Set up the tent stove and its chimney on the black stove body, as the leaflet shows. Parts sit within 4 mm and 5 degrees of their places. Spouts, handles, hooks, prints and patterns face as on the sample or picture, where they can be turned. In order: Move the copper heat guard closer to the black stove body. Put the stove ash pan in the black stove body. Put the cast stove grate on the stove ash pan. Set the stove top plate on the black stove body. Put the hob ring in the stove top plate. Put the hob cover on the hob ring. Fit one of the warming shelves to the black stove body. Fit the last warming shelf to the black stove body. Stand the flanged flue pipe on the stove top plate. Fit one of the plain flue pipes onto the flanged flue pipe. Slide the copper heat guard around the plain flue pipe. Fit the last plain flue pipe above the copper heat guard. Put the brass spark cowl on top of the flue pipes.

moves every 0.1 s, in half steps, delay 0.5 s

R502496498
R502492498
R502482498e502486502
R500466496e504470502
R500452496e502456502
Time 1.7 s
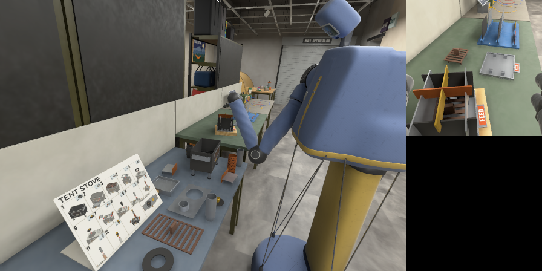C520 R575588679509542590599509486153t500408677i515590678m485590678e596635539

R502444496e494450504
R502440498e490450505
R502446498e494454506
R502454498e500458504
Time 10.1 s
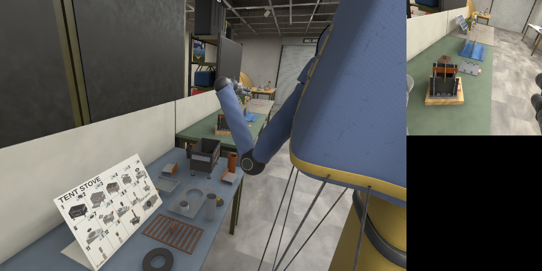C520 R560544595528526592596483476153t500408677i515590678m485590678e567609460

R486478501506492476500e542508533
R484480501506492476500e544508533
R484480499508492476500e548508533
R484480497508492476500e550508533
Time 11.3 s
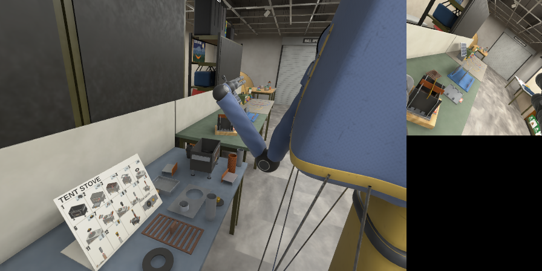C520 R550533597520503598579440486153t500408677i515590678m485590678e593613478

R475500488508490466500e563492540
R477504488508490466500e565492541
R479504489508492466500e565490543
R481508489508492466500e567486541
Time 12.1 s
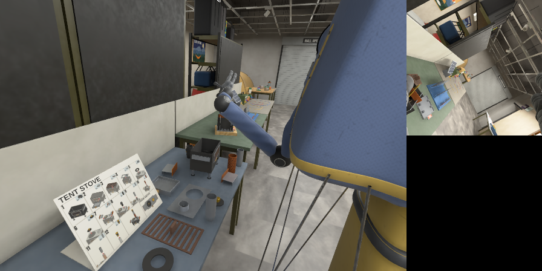C520 R539532595505486599545412486153t500408677i515590678m485590678e616611492

R491522491507490462500e575472543
R491528489507490462500e575470541
R493528489507490460500e575464543
R493532487509492461500e573462543
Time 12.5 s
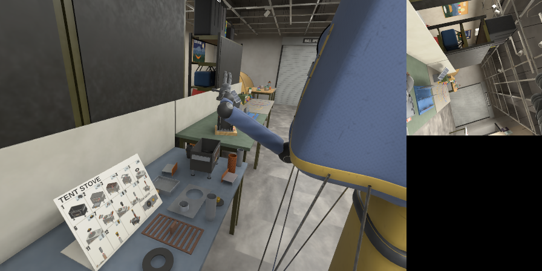C520 R535535593495482598521404483153t500408677i515590678m485590678e630608500

R495534486509492459500e571458543
R495538486507490458500e571456543
R495540486507490458500e569452545
R495540484509490457500e565448547
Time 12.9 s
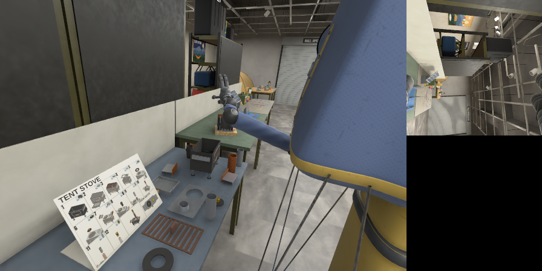C520 R532541592484480597496402479153t500408677i515590678m485590678e645603508

R491540483509488455500e561444548
R489540483509488453500e557442550
R485536481511486451500e549438551
R481534479514486449500e544436553
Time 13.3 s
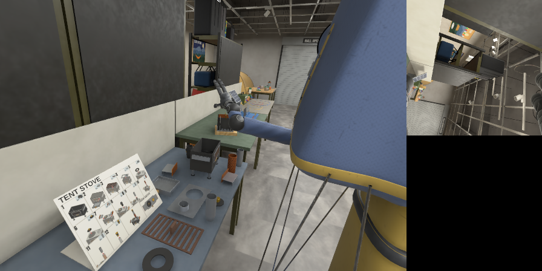C520 R530550589472481594469409472153t500408677i515590678m485590678e659594516

R482534477514484449500e538432555
R484536477514484447500e536430555
R486540477516484445500e534426554
R492542477518484445500e530422556
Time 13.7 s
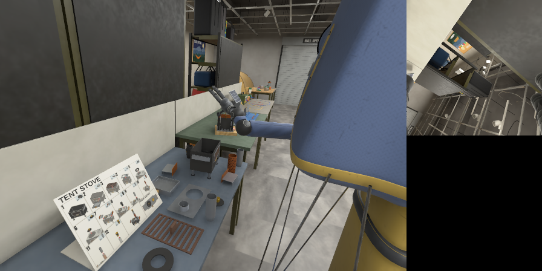C520 R528559586459486590443426463153t500408677i515590678m485590678e670584524

R496544476518484445500e532418556
R502548476518482443500e528416554
R509550479520482443500e527414552
R515554479520482441500e523410552
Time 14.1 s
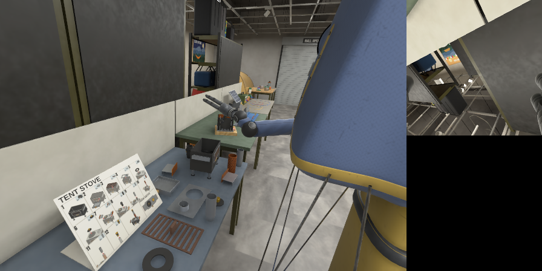C520 R524568582447495584425456450153t500408677i515590678m485590678e676572534

R521554481522482441500e519408551
R527554482522482441500e515406549
R533554484522482441500e513406547
R535552486520480443500e509404545
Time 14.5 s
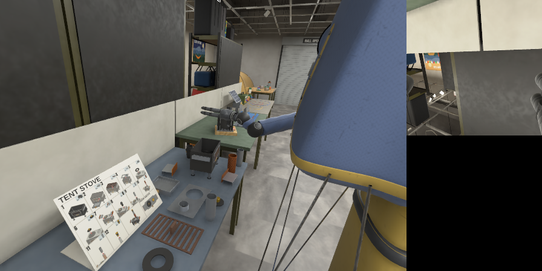C520 R523578578438508578422495438153t500408677i515590678m485590678e681558543

R529552486518478447500e501402546
R507540482511478459500e489406547
R479522479500480476500e477422543
R459508479489486491500e473438536
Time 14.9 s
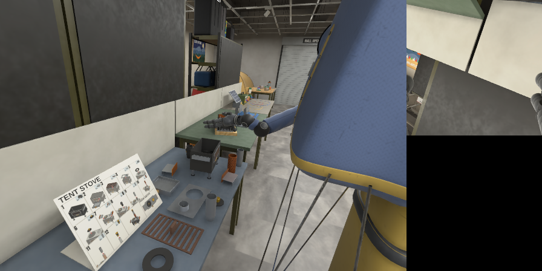C520 R528591574435523572437537431153t500408677i515590678m485590678e684542552

R453500481482490501500e476448530
R453496481480492503500e478454525
R459494483480494503500e480456523
R465494488480496503500e481458521
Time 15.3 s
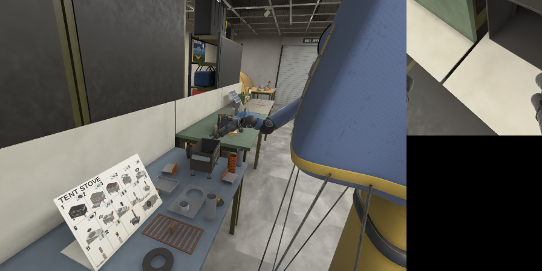C520 R531601572434537565465561429153t500408677i515590678m485590678e682527559

R471496490480496501500e483454521
R476496494480498501500e485454519
R480496497482500499500e487458517
R486498499482500497500e487460515
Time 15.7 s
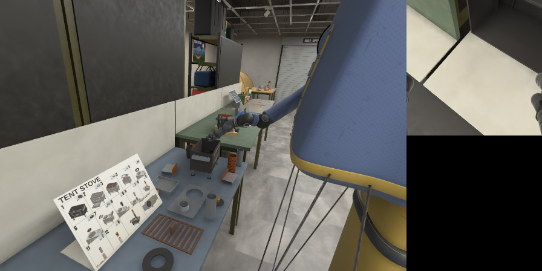C520 R522603568431544556470553421153t500408677i515590678m485590678e677521564

R492496501486500495500e489462513
R498494502490498493500e491462511
R500494500497494490500
R500492498505490486500e491470509
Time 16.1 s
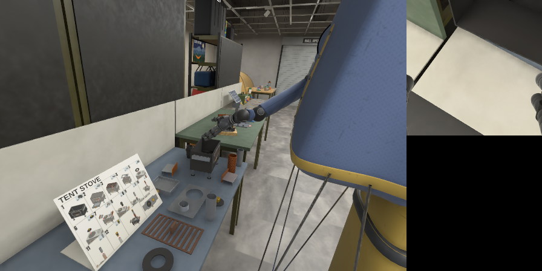C520 R516603567429551549470541414153t500408677i515590678m485590678e674515567

R501494492511484483500e493472510
R501492492515478483500e494476506
R503494490519476481500e496478506
R505492492519476481500e496476506
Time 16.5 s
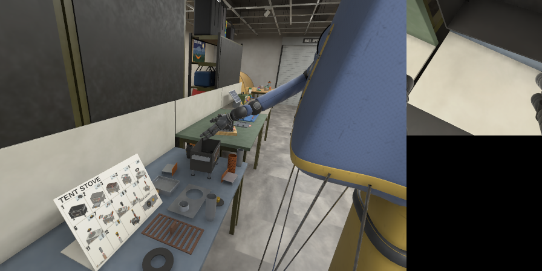C520 R514603568431557545471535411153t500408677i515590678m485590678e672508570

R505492492519476481500e498474506
R507492492519474481500e500480502
R509494493521474481500e500480502
R510496495521476481500e500478504
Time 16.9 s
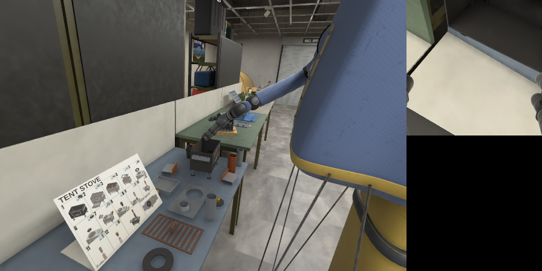C520 R514603567433562541487545412153t500408677i515590678m485590678e670504571

R510492497519476483500
R512494497517476483500
R514494497517476483500
R514494497519478483500
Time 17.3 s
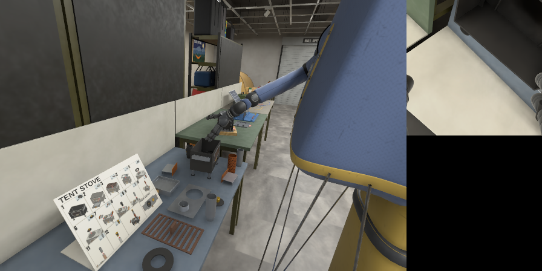C520 R515602566434565538510558419153t500408677i515590678m485590678e670500572

R514494497519478483500e502480502
R516496499517478483500e500476502
R516494501519476483500
R522494500519474481500
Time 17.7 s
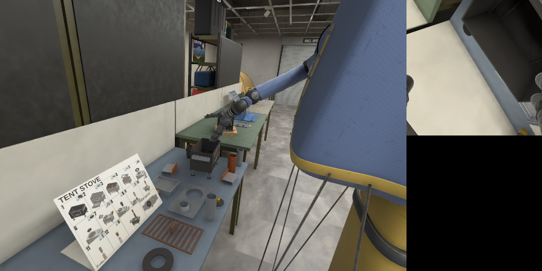C520 R518601565436568536531566432153t500408677i515590678m485590678e671496572

R522494498517476481500
R520496499515478483500
R520496501515478485500
R520496501515480485500
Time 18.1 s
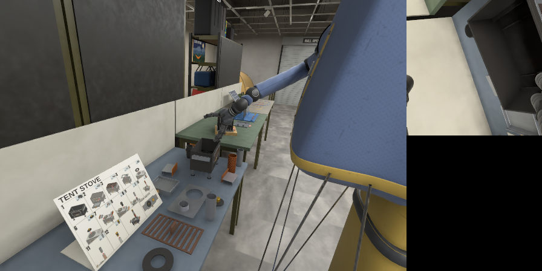C520 R520601565438570535547569445153t500408677i515590678m485590678e671492572

R522496500515480485500
R520498499515480485500
R522498500513480485500
R522496500513480485500
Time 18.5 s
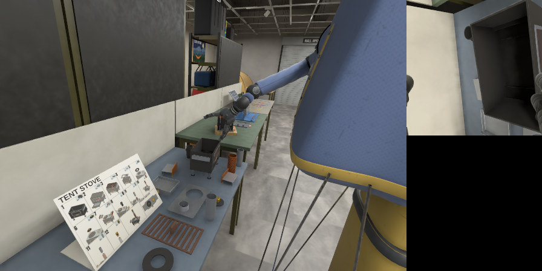C520 R525601566441573533564568464153t500408677i515590678m485590678e673490572

R522496500513480485500
R522498500513480487500
R522498500511482487500
R522498498511482487500
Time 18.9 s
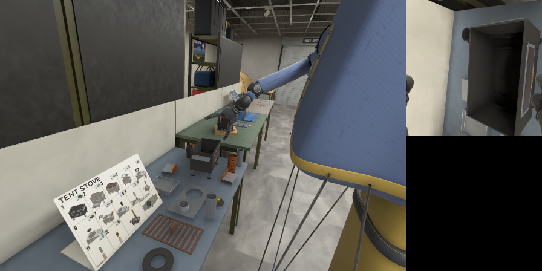C520 R529601566444576533575563482153t500408677i515590678m485590678e675487571

R520498497511482487500
R522500498509482487500e510492495
R522498498509482487500e513494493
R522498498509482487500e513494493
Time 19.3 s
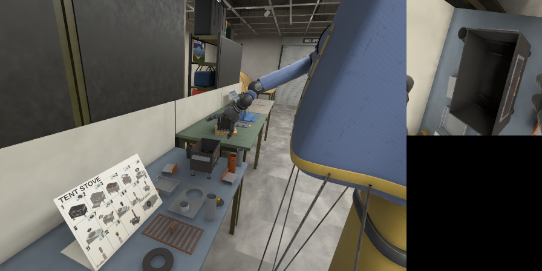C520 R534601567447579532583556499153t500408677i515590678m485590678e677485571

R522498498509482489500
R520498497509482489500e515494493
R522502496509482489500
R518498495509484489500
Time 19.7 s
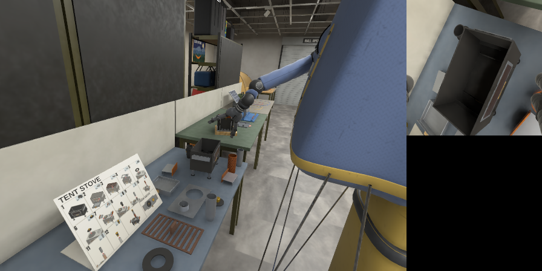C520 R538602567451581531587547514153t500408677i515590678m485590678e678484570

R520500495507484488500
R518498495507484490500
R520500495507484490500
R520500495507486490500
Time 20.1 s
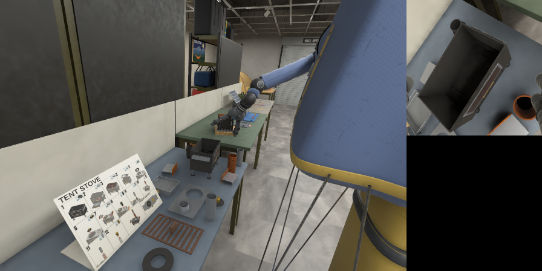C520 R543602567453583530588539529153t500408677i515590678m485590678e681483569

R518500495505486490500
R517500493505486490500
R517500493505486490500
R517500493505486490500e512502495
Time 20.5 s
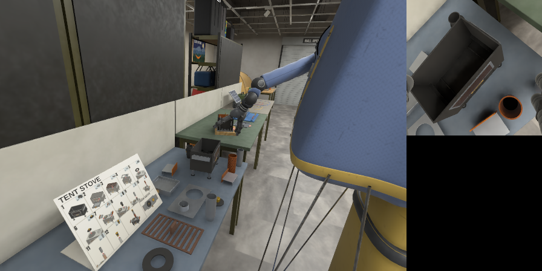C520 R547602566456585529586530541153t500408677i515590678m485590678e682482568

R517500493505486492500
R515500493505484492500
R517500493505486492500
R515500493505488492500
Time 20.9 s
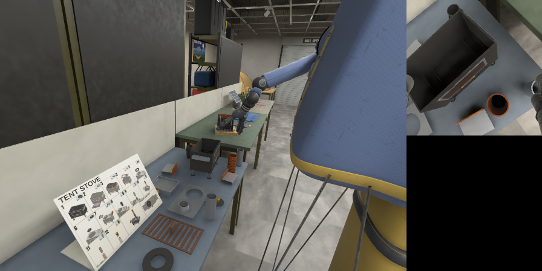C520 R551603566459587528583523551153t500408677i515590678m485590678e683481568

R515500493503488492500
R513500493503488492500e513508493
R513500493502490494500
R513498493504488494500
